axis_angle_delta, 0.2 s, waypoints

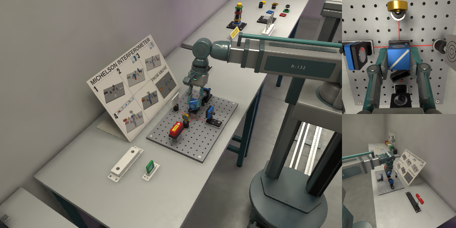R 255 -501 98, 30 0 -96, 0 -100 0, 31. Base. Camera 988 -131 800, -61 -41 -68, -51 86 -6

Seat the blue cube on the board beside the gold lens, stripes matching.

position: 0.0 0.0 -0.1; rotation: 0.43 0.16 -0.89 0.1; gripper: 2.1
